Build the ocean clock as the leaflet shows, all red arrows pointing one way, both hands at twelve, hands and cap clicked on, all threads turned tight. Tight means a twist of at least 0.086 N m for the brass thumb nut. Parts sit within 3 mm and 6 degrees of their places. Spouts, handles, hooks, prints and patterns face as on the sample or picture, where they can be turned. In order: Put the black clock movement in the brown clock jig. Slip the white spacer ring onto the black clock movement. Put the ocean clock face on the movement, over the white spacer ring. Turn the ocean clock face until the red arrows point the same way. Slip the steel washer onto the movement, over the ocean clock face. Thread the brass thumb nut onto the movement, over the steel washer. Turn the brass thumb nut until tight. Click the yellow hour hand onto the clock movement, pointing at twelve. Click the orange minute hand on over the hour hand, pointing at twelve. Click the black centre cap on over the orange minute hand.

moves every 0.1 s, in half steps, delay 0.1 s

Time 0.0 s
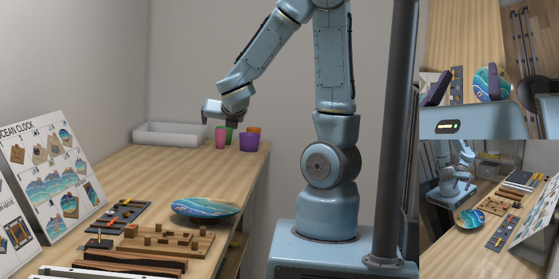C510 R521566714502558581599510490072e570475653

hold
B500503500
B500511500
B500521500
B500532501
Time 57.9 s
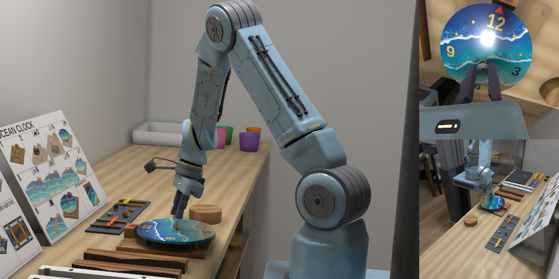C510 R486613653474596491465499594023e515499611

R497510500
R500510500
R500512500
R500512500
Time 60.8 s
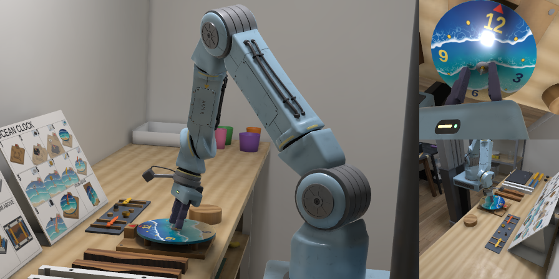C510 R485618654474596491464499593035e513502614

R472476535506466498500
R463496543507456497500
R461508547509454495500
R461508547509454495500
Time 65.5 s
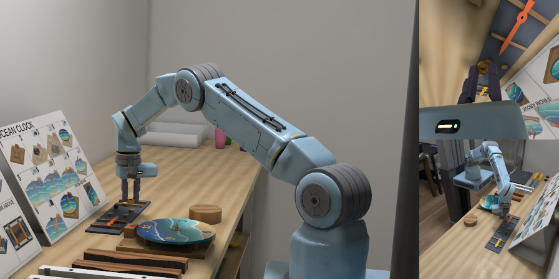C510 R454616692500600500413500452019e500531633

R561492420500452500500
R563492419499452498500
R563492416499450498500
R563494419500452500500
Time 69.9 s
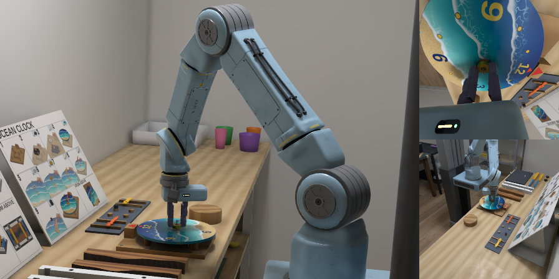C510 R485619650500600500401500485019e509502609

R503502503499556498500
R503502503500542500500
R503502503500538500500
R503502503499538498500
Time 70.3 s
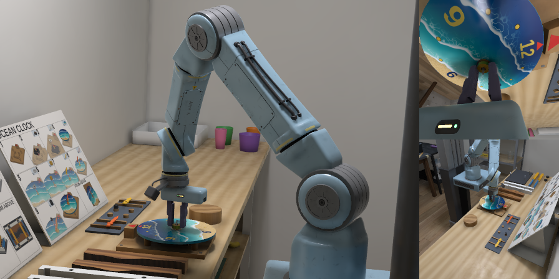C510 R485619651500600500406500535019e505503606

R503502503500544497500
R505502503500572497500
R507502505499600498500
R509502505499614498500
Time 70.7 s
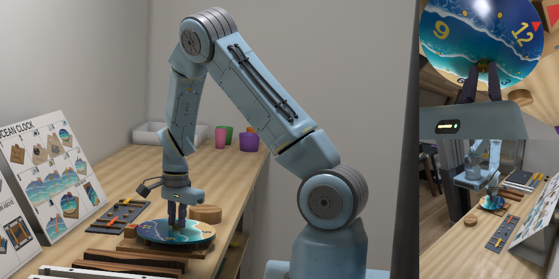C510 R486619652500600500427500568019e501505603

R511502504500616497500
R511504501500618497500
R512504498500618497500
R510504497500618497500
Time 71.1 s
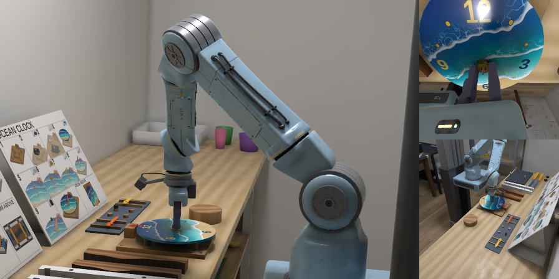C510 R487619653500600500505500600019e493510596

R510504497500610497500
R507502497502586499500
R505502496502556499500
R502502499502526499500
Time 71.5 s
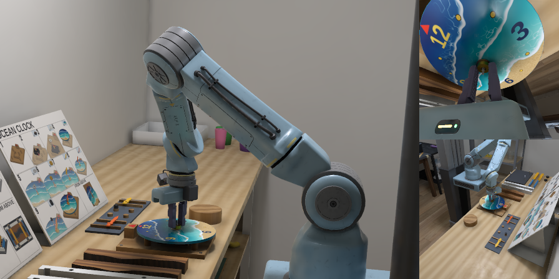C510 R489619652499600500574501568019e485517590

R503502500500508497500
hold
hold
R501502502502500499512
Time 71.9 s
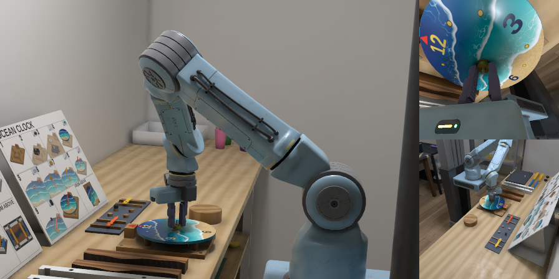C510 R489619652500600500581501558019e484518588

hold
R500502500
R499500498500498500500
R500500500500496500500
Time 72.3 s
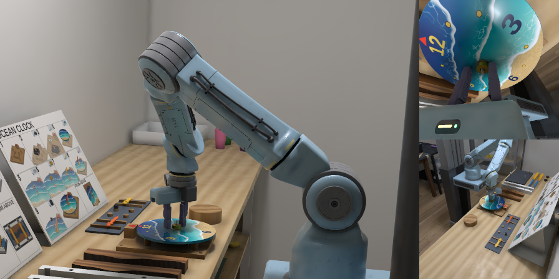C510 R489620652500600500581500558031e484518588

R503500503500486500500
R503500507500470500500
R499500508498436501500
R492500509498406501500
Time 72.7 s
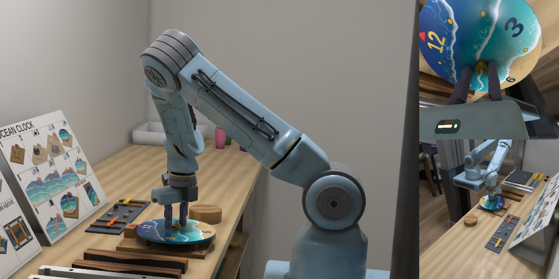C510 R490620653500600500574500567031e485517590

R488500507500394500500
R487500503500390500500
R487500500498388501500
R486498498498388501500
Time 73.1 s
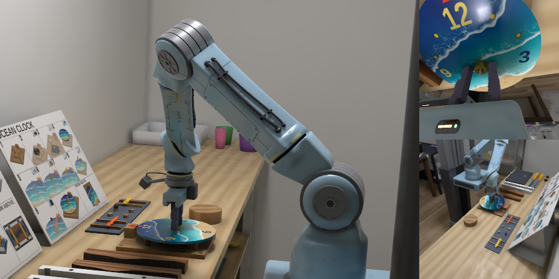C510 R488620654500600500508500600031e492511596

R486498496500390503500
R488500492498390501500
R491500489500392500500
R493500488500390500500
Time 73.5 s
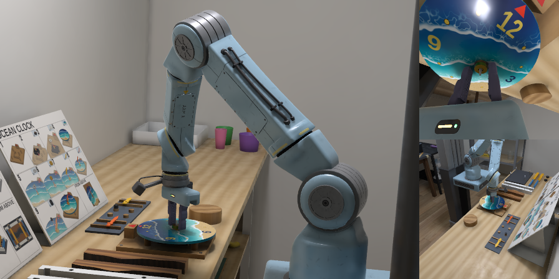C510 R485620653500600500431500572031e500506603

R497498487498390501500
R497500487498390501500
R500500487498390501500
R504500486498390501500
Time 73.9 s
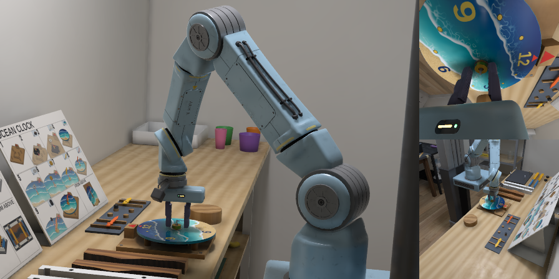C510 R484620651500600500400500498031e507503608

R507500487501390502500
R508500488501390502500
R511500491498390501500
R512498496498390501500
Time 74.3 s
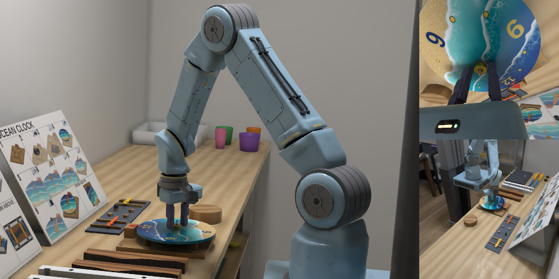C510 R485620648500600500435500424031e514500613

R513500497500390500500
R513500497500390500500
R514500502498390501500
R514500504498392501500
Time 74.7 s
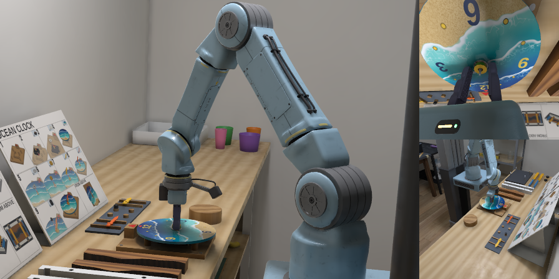C510 R488620647500600500512500401031e522499619

R512500508498390501500
R508500509498394501495
R503500510501424502500
R496500508501456502500
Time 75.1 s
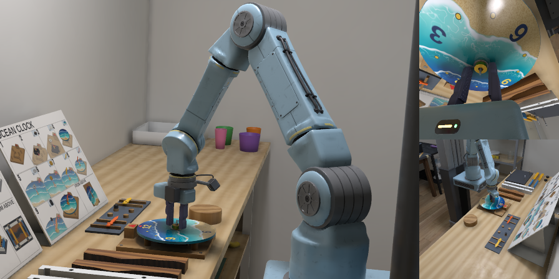C510 R490620649500600500581500441030e530500626

R495500504500480500500
R498500501500494500473
hold
hold
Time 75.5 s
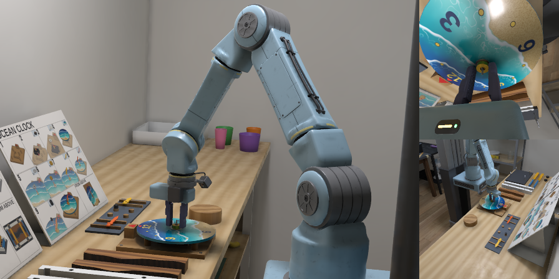C510 R490620650500600500591500459021e531501628

hold
R500500500500506500500
R499500498500528500500
R497500497500556500500
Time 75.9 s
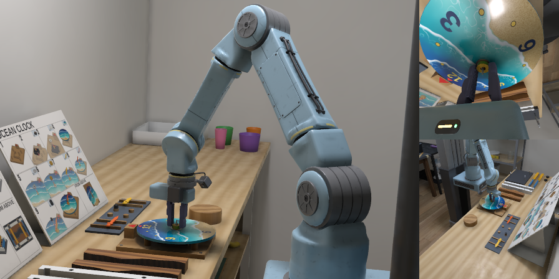C510 R490620650500600501591500458020e531501628

R495500494500586500500
R493500495500606500500
R492500496499614498500
R492502496500616497500
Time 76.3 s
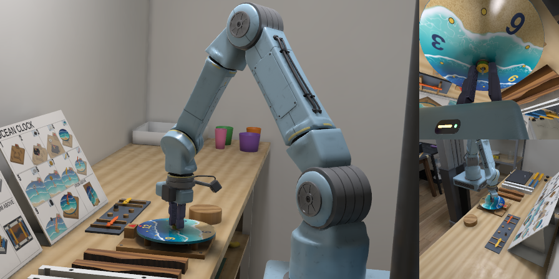C510 R489620649500600500551500414020e526500623

R492502499500618497500
R493502501500618497500
R493502503499618498500
R494502505500616497500
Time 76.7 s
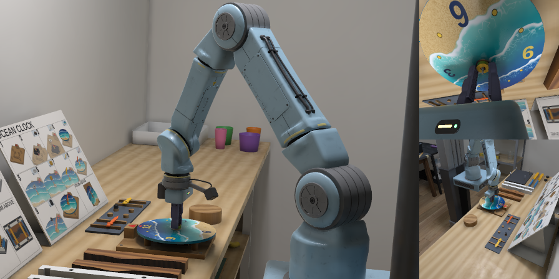C510 R486620648500600500466500406020e518500617

R497502505500616497500
R498502507500616497500
R501502507499616498500
R501502507500616497500
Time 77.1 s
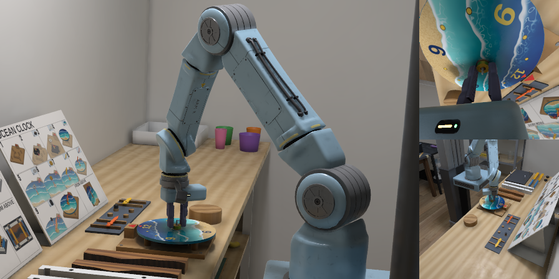C510 R485620650500600500406500466020e511501611

R503502507500616497500
R505502506500616497500
R508502507499616498500
R509502505499616498500
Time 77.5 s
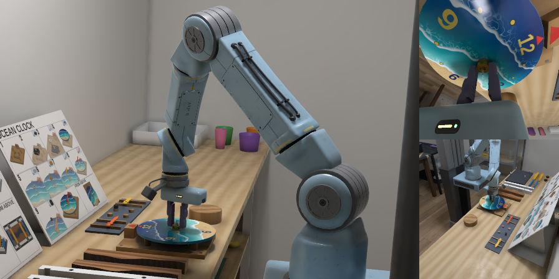C510 R485620652500600501414499550020e503504604

R510502502499616498500
R510502502499616498500
R510502500499618498500
R509504498499618498500e463528470
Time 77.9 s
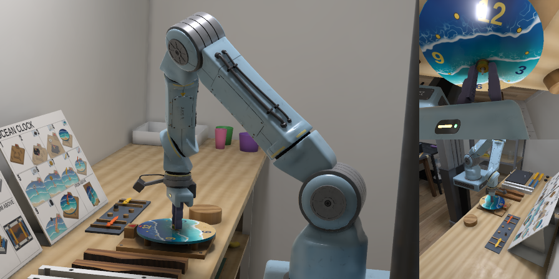C510 R487620653499600500483500599020e495509598

R509504495499616498500
R509502495499610498500
R506502495500584497500
R505502496502552499500
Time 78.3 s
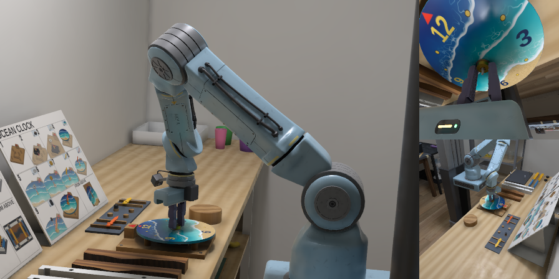C510 R489620652500600500564500577020e487515591

R502502499500524500500
hold
hold
R500502500500500500511
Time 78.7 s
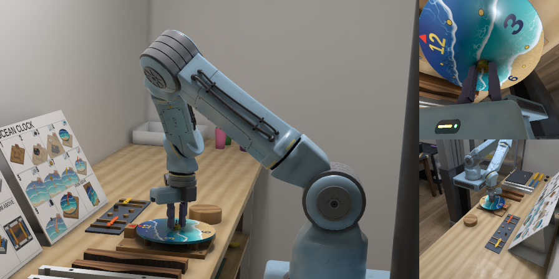C510 R489620652500600500581500558020e484518589

hold
R500502500
hold
R500500500500496500500
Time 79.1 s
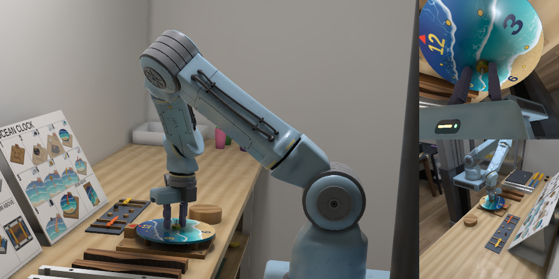C510 R489620652500600500581500558032e484518589

R503500503500486500500
R503500507500470500500
R499500508500436500500
R493500508500406500500
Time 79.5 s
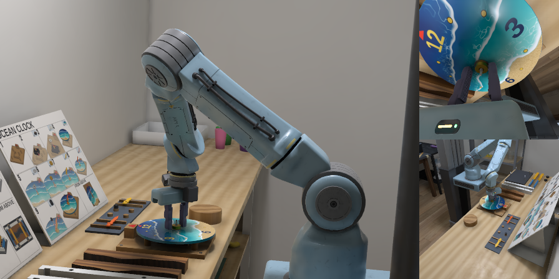C510 R490620653500600500574500567032e485517590

R489500506498392501500
R485500504498390501500
R486498501498390501500
R488498497500390500500
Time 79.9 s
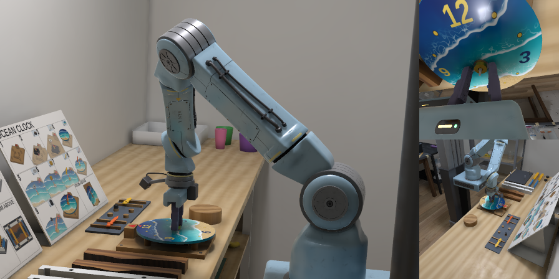C510 R488620654500600500507500600032e493511597

R488500494501390502500
R488500492500390503500
R491500492498390501500
R491500489500390500500
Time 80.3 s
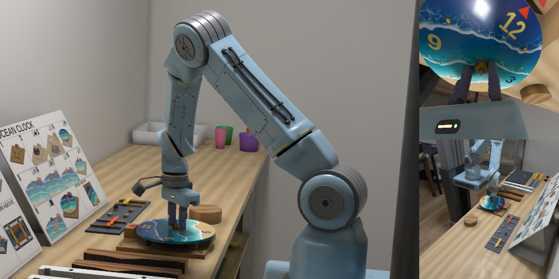C510 R485620653500600500431500572032e500506603

R494500487500390500500
R499498486498390501500
R502498486498390501500
R504500486500390500500
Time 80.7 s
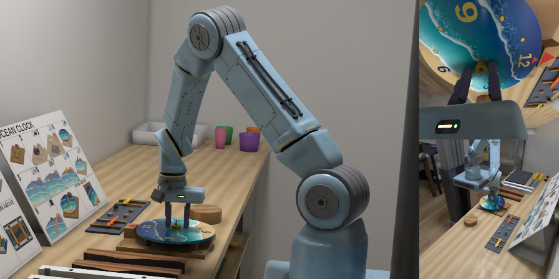C510 R484620651500600500400500497032e507503608

R506500488500390500500
R510500490498392501500
R511500491498392501500
R512500493500390503500
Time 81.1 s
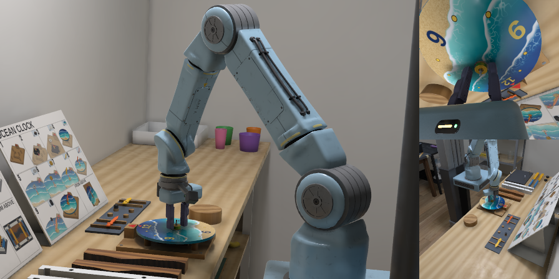C510 R485620648500600500434500424032e514501614

R512500496501390502500
R514500499500392500500
R512500503500390500500
R513500507498390501500
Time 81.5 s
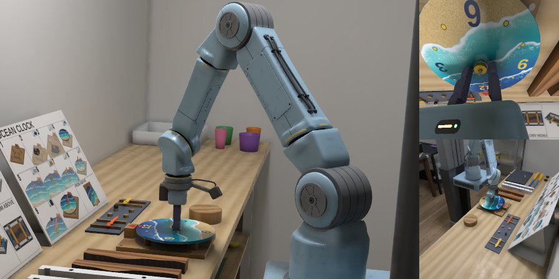C510 R488620647500600500512500401032e522500619

R512500508498390501500
R509500508498396501495
R502500509500424500500
R496500508500454500500
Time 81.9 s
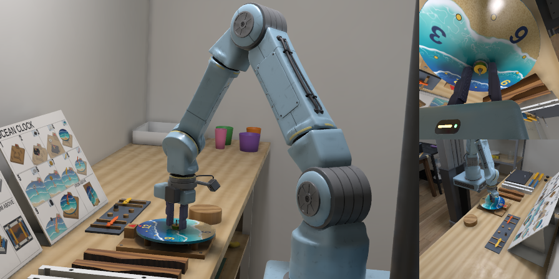C510 R490620648500600500581500441029e530501626

R495500504500480500500
R498500501500494500473
hold
hold
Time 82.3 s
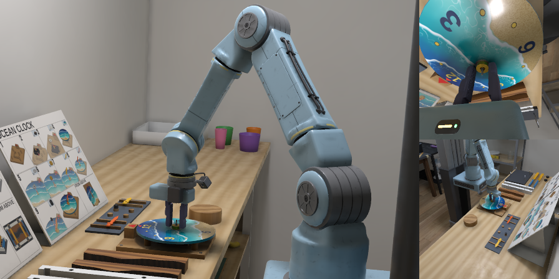C510 R490620650500600500591500460021e531501628

hold
R500500500500506500500
R499500498500530500500
R497500497500556500500
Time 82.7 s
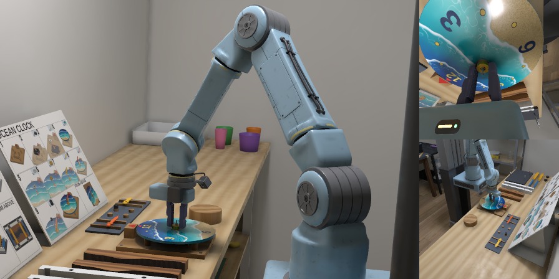C510 R490620650500600500591500458021e531501628

R496500495500586500500
R493500495500606500500
R493500495502614499500
R492500496500618497500
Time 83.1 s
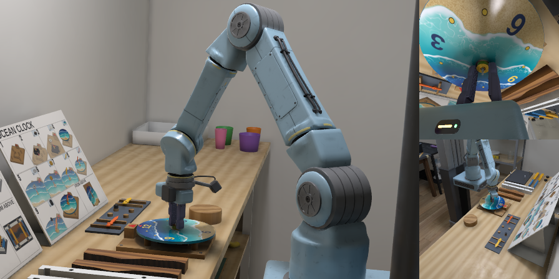C510 R489620649500600500552500414021e526500624

R492502499500616497500
R491502502500616497500
R493502503500616497500
R494502505502616499500
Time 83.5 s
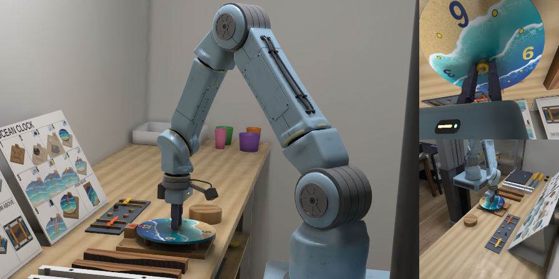C510 R486620648500600500467500406021e518500617

R497502505502618499500
R498502507500618497500
R499502508499616498500
R502502509499616498500
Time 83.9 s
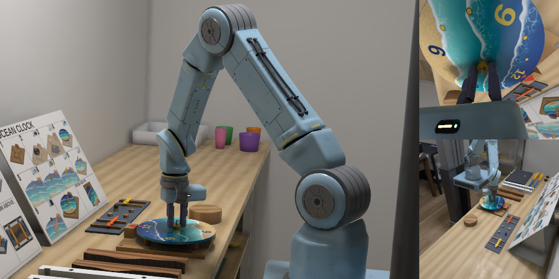C510 R485620650500600500406500466020e511501611

R503502507500618497500
R506502508500616497500
R508502507499616496500
R509502505497616497500
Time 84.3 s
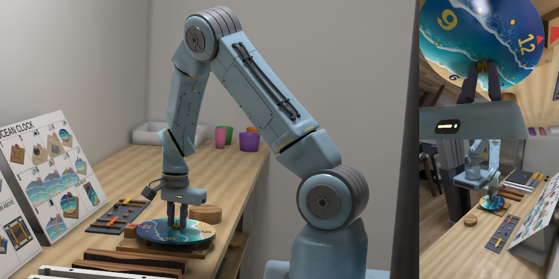C510 R485620652499600501414499551020e503504605

R510502502499616498500
R511502501500616497500
R510502500500616497500
R509502498499618498500
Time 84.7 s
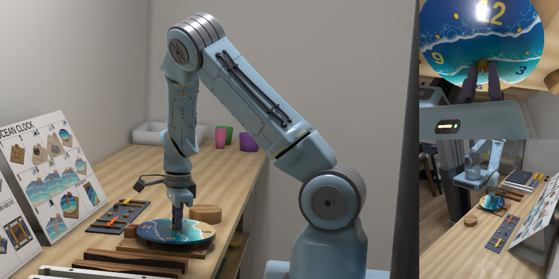C510 R487620653500600500484500599020e495509598

R509504495500616500500
R509504495500610497500
R506502495499584498500
R503502497500552500500
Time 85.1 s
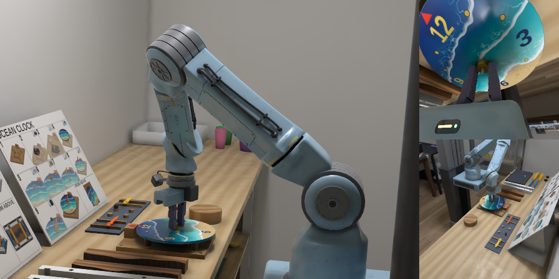C510 R489620652500600500565500576020e486516590

R503502497500524500500
hold
hold
R500502500500500500511
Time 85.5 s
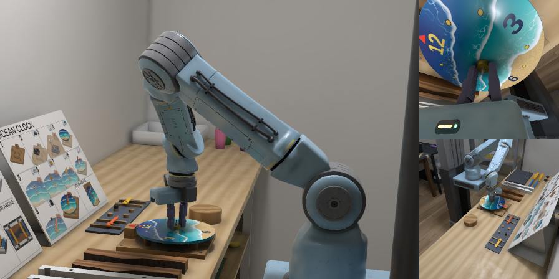C510 R489620652500600500581500558020e484518588

hold
R500502500
hold
R500500500500496500500
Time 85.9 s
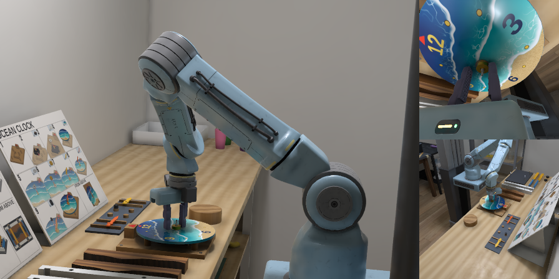C510 R489620652500600500581500558032e484518588

R503500503500486500500
R503500507500470500500e515484519
R498500510500436500500
R492500509500404500500
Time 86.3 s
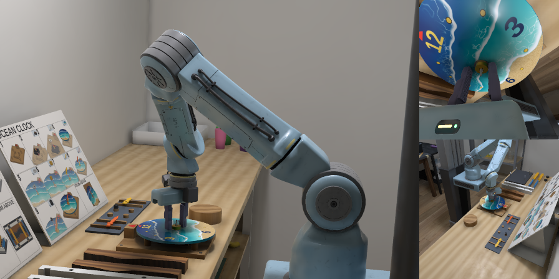C510 R490620653500600500574500567032e485517590

R489500506498392501500
R488498504498390501500
R486498501498388501500
R485500497498390501500
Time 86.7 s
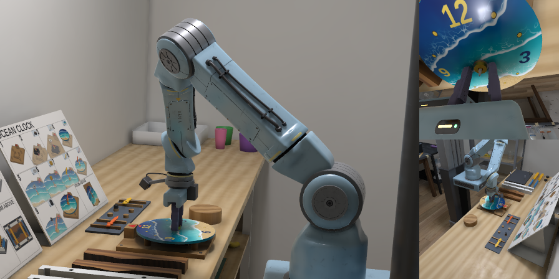C510 R488620654500600500507500600032e493511597

R488500494500390503500
R489500493501390502500
R490500490500392500500
R490500488498390501500
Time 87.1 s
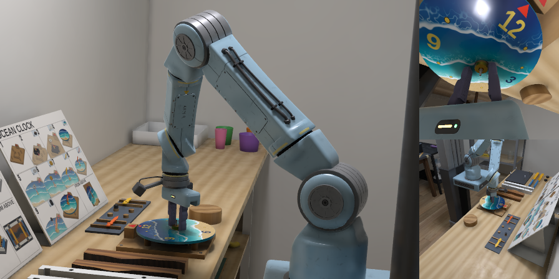C510 R485620653500600500431500572032e500506603

R496498488498390501500
R500498487500390500500
R500500484500390500500
R504500486498392501500
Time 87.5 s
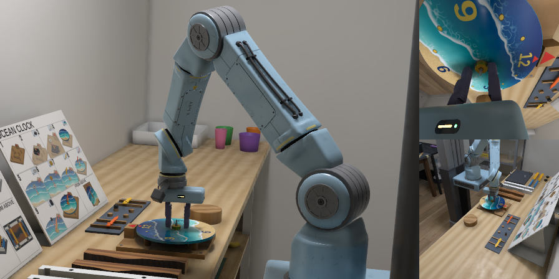C510 R484620651500600500400500497032e507503608

R507500489498392501500
R508500488500390503500
R510500490498392501500
R513500494500390500500
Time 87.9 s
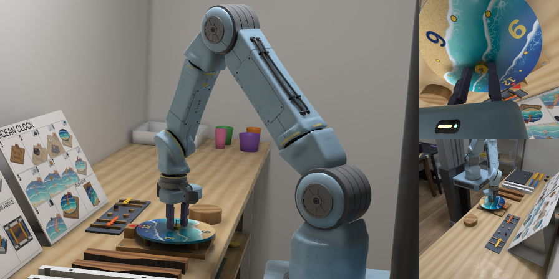C510 R485620648500600500435500424032e514501614

R513500497501390502500
R514500499500390503500
R514498502498390501500
R512500506500390500500
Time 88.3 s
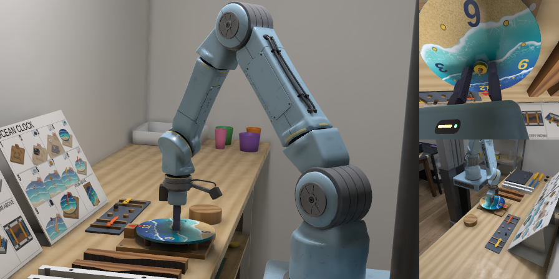C510 R488620647500600500512500401032e522500620

R511500507500390500500
R510500510498396501495
R503500510498424501500
R496500508500456500500
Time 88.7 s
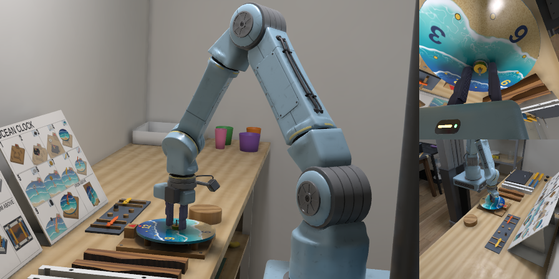C510 R490620648500600500581500441031e530500627

R494500502500480500500
R498500501500494500473
hold
hold
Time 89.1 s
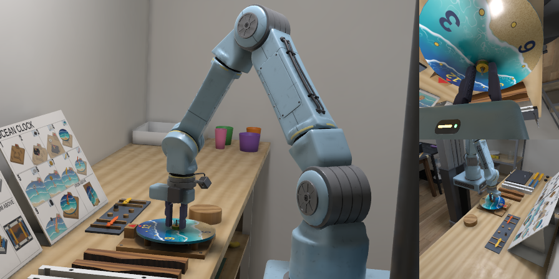C510 R490620650500600500591500459020e531501629

hold
hold
hold
R499500498500528500500
